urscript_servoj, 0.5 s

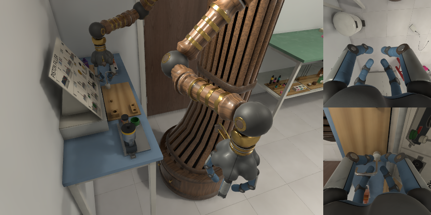R joints 81 48 -107 111 45 -93 92, 525 -341 883, 0 0 -100, 55 -83 0, 34, tips 0 -27 179, 26 0 179, 0 27 179, -27 0 179. L joints -27 42 99 115 -43 -104 -56, 416 544 925, -2 -2 -100, -86 -50 2, 40, tips 0 30 179, 30 0 179, 0 -30 179, -30 0 179. Torso joints 510. Base. Camera 775 732 1514, -40 -66 -63, -86 51 2
servoj([1.4201, 0.8340, -1.8612, 1.9404, 0.7901, -1.6170, 1.5984]) # right
rq_move(211) # right
set_thumb([0.000, -0.027, 0.179]) # right
set_index([0.026, 0.000, 0.179]) # right
set_middle([0.000, 0.027, 0.179]) # right
set_ring([-0.027, 0.000, 0.179]) # right
servoj([-0.4770, 0.7251, 1.7276, 2.0015, -0.7469, -1.8083, -0.9714]) # left
rq_move(203) # left
set_thumb([0.000, 0.030, 0.179]) # left
set_index([0.030, 0.000, 0.179]) # left
set_middle([0.000, -0.030, 0.179]) # left
set_ring([-0.030, 0.000, 0.179]) # left
set_torso([0.510])
set_base([0.000, 0.000, 0.0000])

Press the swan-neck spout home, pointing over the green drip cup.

servoj([1.4236, 0.8301, -1.8682, 1.9352, 0.7829, -1.6091, 1.5956]) # right
rq_move(223) # right
set_thumb([0.000, -0.021, 0.179]) # right
set_index([0.021, 0.000, 0.179]) # right
set_middle([0.000, 0.022, 0.179]) # right
set_ring([-0.022, 0.000, 0.179]) # right
rq_move(202) # left
